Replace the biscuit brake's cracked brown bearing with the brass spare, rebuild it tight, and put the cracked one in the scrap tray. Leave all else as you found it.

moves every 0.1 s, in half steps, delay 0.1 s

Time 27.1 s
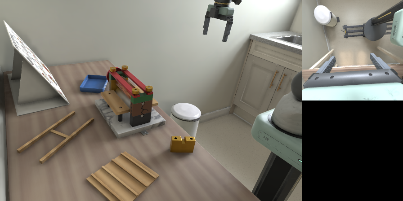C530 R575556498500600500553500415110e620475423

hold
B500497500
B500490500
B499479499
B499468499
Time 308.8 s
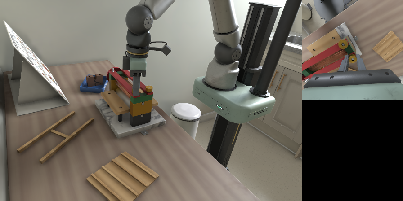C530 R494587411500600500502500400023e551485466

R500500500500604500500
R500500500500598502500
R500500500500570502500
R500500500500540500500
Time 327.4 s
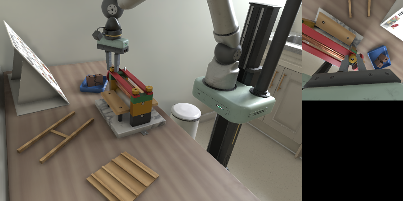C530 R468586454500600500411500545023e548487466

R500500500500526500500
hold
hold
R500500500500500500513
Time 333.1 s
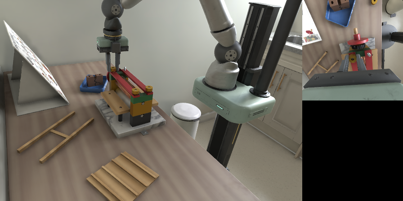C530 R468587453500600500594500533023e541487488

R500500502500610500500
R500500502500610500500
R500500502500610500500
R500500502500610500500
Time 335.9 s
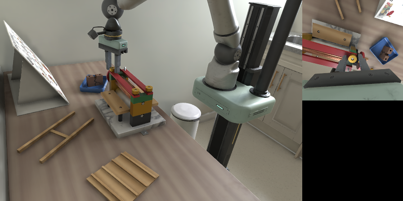C530 R468587454500600500420500560036e548487465

R500500500500420500500
R500500500500402500500
R500500500500400500500
R500500500500400500500
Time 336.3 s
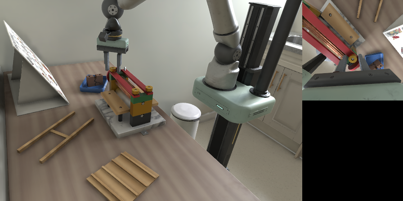C530 R468587454500600500400500504036e547487468

R500500500500400500500
R500500500500398500500
R500500500500398500500
R500500500500400500500
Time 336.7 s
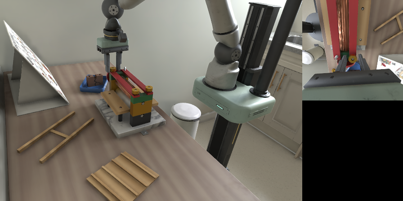C530 R468587454500600500426500433036e546486472

R500500500500400500500
R500500500500400500500
R500500500500400500500
R500500500500398500500
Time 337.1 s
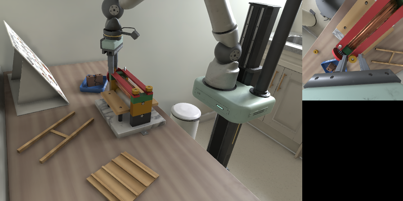C530 R468587454500600500493500400036e545486476

R500500500500398500500
R500500500500400500500
R500500500500400500500
R500500500500400500500
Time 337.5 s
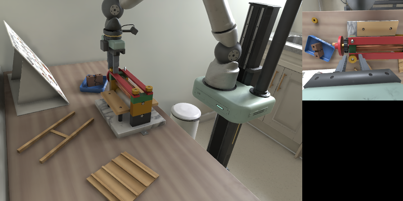C530 R468587454500600500565500424036e544486481

R500500500502400500500
R500500500500400500500
R500500500500404500500
R500500502500432500500
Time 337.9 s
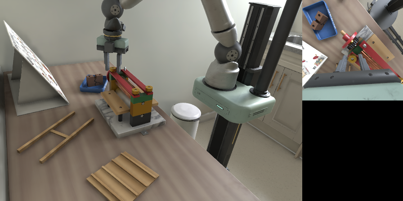C530 R468587454500600500599500490036e542487485

R500500500500464500500e496504515
R500500500500486500500
R500500500500496500500
hold
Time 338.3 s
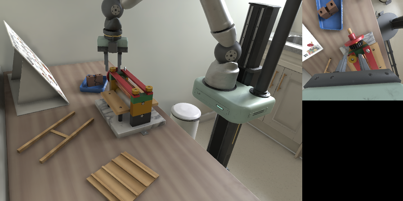C530 R468587454500600500599500516036e541487488

R500500500500500500464
hold
hold
hold
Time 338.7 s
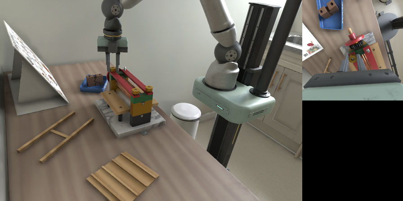C530 R468587454500600500599500516023e541487488

R500500500500508500500
R500500500500546500500
R500502500500588500500
R500502500500606500500
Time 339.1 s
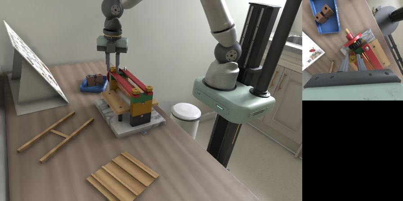C530 R468587454500600500600500491023e542487487

R500502500500610500500
R500502500500610500500
R500502500500610500500
R500502500500608500500
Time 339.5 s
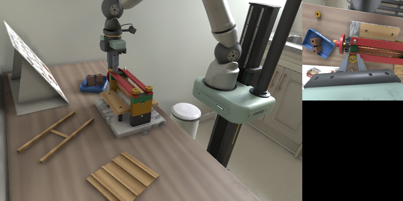C530 R468587454500600500560500420023e543487482

R500502500500608500500
R500502500500610500500
R500502500500610500500
R500502500500610500500
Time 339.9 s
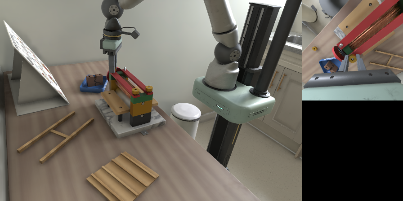C530 R468587454500600500482500402023e545486477

R500502500500610500500
R500502500500610500500
R500502500500604500500
R500500500500576500500
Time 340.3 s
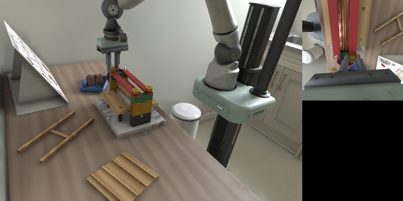C530 R468587454500600500416500446024e546487472

R500500500500548500500
R500500502500524500500
hold
hold
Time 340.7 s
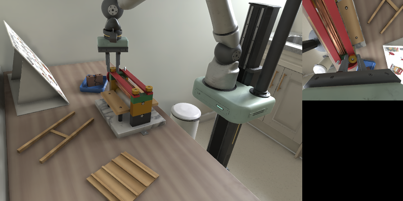C530 R468587453500600500404500473025e547487470

R500500500500502500513
hold
hold
hold
R500498500
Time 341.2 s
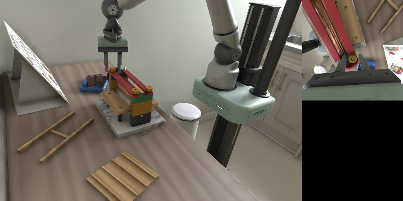C530 R468587454500600500403500474037e547487470

R500488500
R500474502
R501466504500498500500
R501466508500492500500
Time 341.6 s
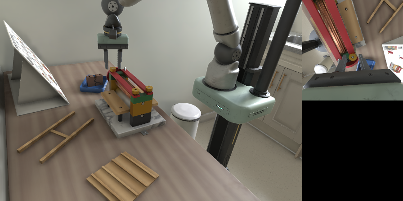C530 R468583454500600500403500474037e548486470

R504476528500474500500
R504486548500454500500
R505496568500436500500
R506504580500424500500
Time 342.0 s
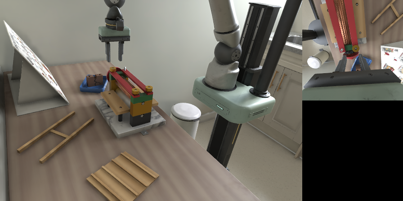C530 R469578462500600500413500450037e550484474

R507510588500418500500
R509518590500416500500
R509528590502416500500
R507534588502416500500
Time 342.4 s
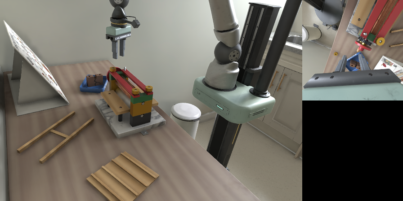C530 R470582481500600500459500409037e551482483

R507544586500418500500
R507554584500422500500
R505564574500428500500
R506574564500438500500e465520543
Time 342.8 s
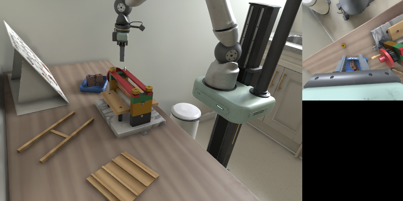C530 R472592500500600500518500402037e548483491

R505582552502452500500
R503584538502464500500
R501572520500478500500
R502554512500490500500
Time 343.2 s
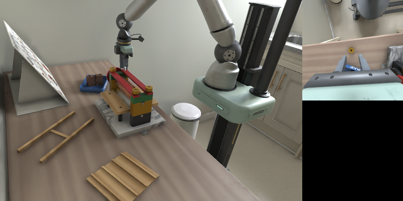C530 R473610510501600500550500413037e539489499

R502534504
R500520500
R500508500500500502500
hold
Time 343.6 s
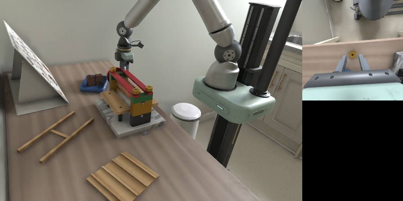C530 R473617511500600500552500415037e534492501

hold
hold
R500512500
R500522498
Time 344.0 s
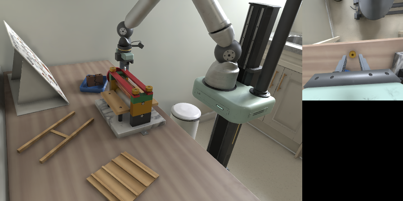C530 R473617511500600500552500415037e535492501

R498530498
R498532500
R500526500
R500514500
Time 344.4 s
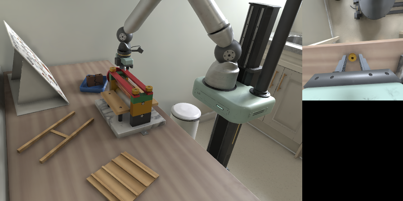C530 R473624510500600500552500415037e531495501

hold
R500502500
R500500500500500500462
hold
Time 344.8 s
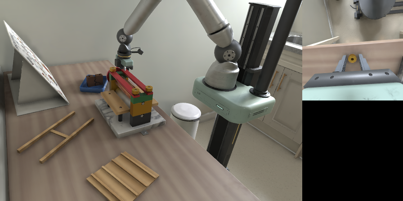C530 R473625510500600500552500415037e530496501

hold
hold
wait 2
R500488500500498500500
R501474496500492500500
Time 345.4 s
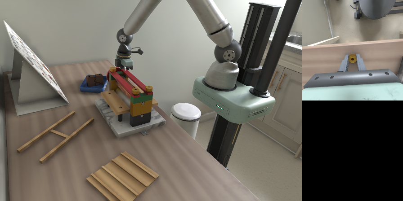C530 R473625510500600500552500415023e530496501

R502456484500476500500
R504440469500458500500
R506426455500438500500
R507416447500424500500
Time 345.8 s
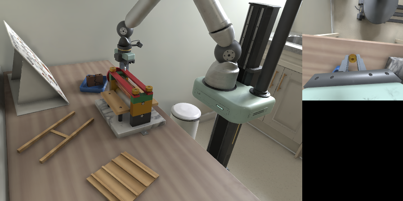C530 R473614506499600500571500430023e536492500

R507414443500418498500
R508414440500416498500
R508418438500414500500
R508422438500414500500
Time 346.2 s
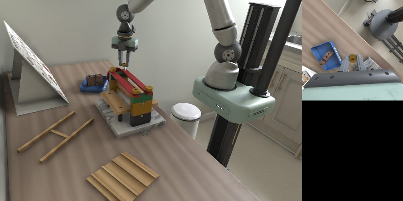C530 R475595493500600500599500486023e547484499

R506428439500414500500
R506432439500414500500
R508438438500412500500
R508446438500412498500
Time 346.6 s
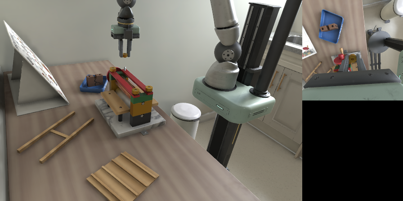C530 R477579479499600500587500550023e556480496

R506458439500414498500
R506472441500416500500
R507502447498422500500
R506530455498434500500
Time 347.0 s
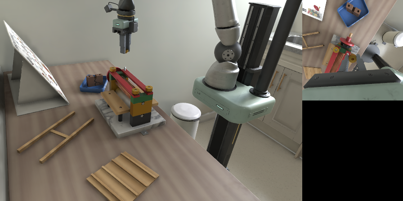C530 R478571466500600500538500592023e558479494

R502546471500458500500
R502548486500482500500
R499536496500494500500
R500522500
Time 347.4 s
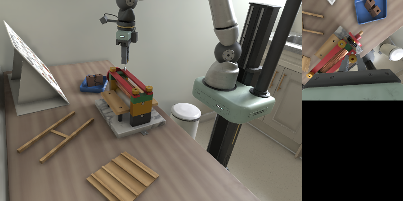C530 R479580460500600500512500599023e553481494

hold
R500502500
hold
hold
R500508500
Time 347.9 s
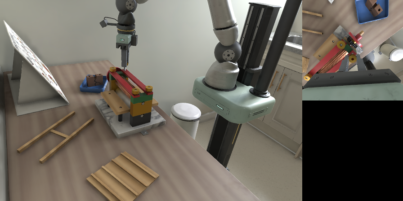C530 R479582460500600500512500599023e552482494

R500518500
R498520500
R500516500500508500500
R500508500500544500500
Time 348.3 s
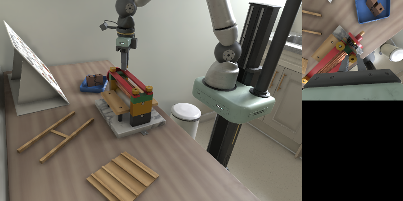C530 R479586460500600500513500599023e550482495

R500504500500584500500
R500504500500604500500
R500504500500608500500
R500504500500606500500
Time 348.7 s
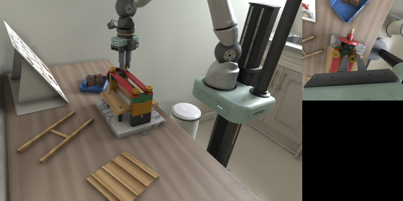C530 R479586460500600500568500573023e551482492

R500504500500606500500
R500504500500608500500
R500504500500608500500
R500504500500608500500
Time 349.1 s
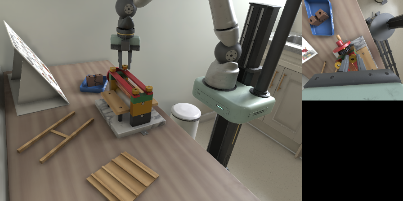C530 R479586460500600500600500501023e552482488

R500504500500606500500
R500504500500606500500
R500504500500608500500
R500504500500608500500
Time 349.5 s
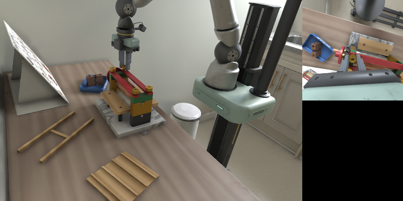C530 R479586460500600500570500429023e553481484

R500504500500608500500
R500504500500608500500
R500504502500606500500
R500504502500606500500
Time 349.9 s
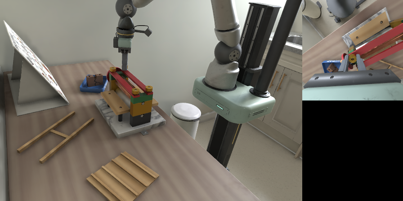C530 R479586460500600500496500400023e554481481

R500504500500608500500
R500504500500608500500e501500492
R500504500500608500500
R500504500500608500500
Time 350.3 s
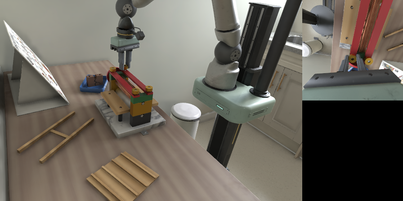C530 R479586460500600500425500433023e555481478

R500504500500608500500
R500504500500608500500
R500504500500606500500
R500504500500606500500
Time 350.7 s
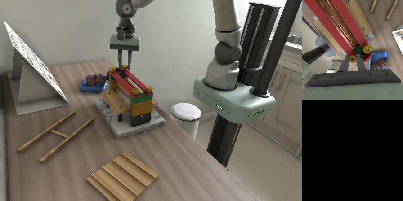C530 R479586460500600500400500508023e555481475

R500504500500602500500
R500504500500574500500
R500504500500540500500
R500504500500516500500
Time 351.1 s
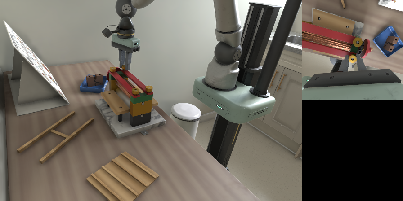C530 R479586460500600500424500565023e556482472

hold
R500504500500502500500
hold
R500504500500500500513
hold
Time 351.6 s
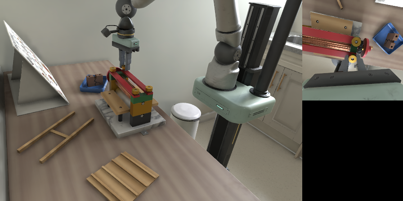C530 R479586460500600500427500568023e556482472

hold
hold
R500500500500494500500
R500500500500454500500
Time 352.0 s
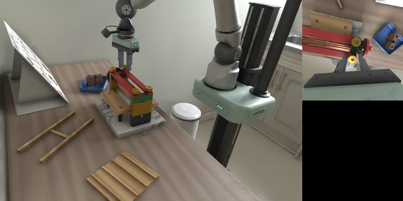C530 R479587460500600500427500568036e556482471

R500498500500412500500
R500498500500394500500
R500500500500392500500
R500500500500390500500
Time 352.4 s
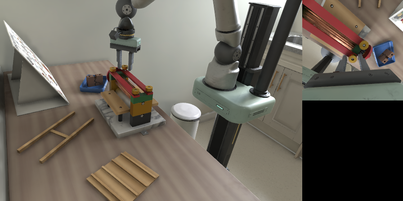C530 R479586460500600500402500520036e556481474

R500500500500390500500
R500500500500392500500
R500500500500392500500
R500500500500390500500
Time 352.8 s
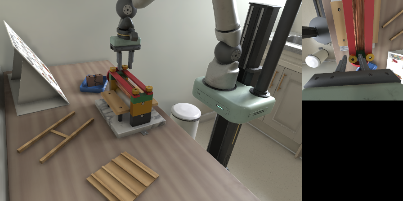C530 R479587460500600500420500441036e555481477

R500500500500390500500
R500500500500392500500
R500500500500392500500
R500500500500390500500
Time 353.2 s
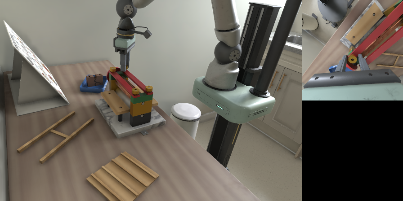C530 R479587460500600500490500401036e554481481

R500500500502390500500
R500500500502390500500
R500500500500390500500
R498500500500392500500e493502523
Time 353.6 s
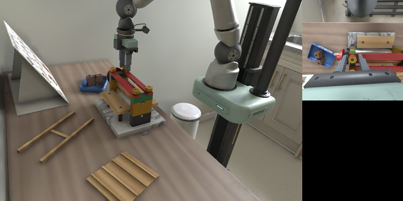C530 R479586460500600500567500426036e553481484

R500500500500392500500
R500500500500390500500
R500500500500390500500
R500500500500392500500
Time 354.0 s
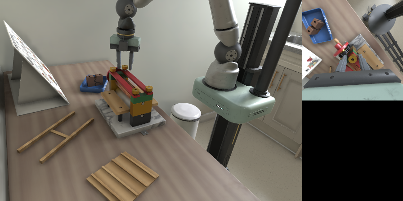C530 R479586460500600500600500500036e552482488

R500500500500392500500
R500500500500390500500
R500500500500390500500
R500500500500392500500
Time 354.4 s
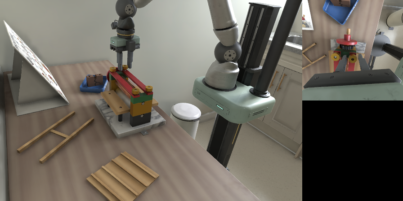C530 R479586460500600500567500574036e551482492

R500500500500396500500
R500500500500428500500
R500500500500462500500
R500500500500484500500
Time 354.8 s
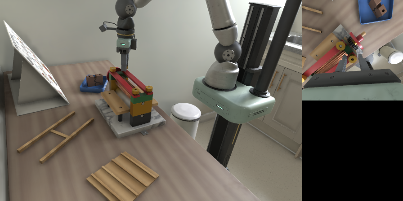C530 R479586460500600500502500600036e549483495

hold
hold
R500500500500502500464
hold
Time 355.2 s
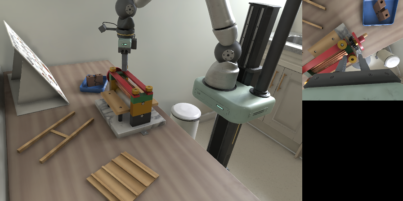C530 R479586460500600500494500600036e549483496

hold
hold
R500500500500508500500
R500500500500546500500
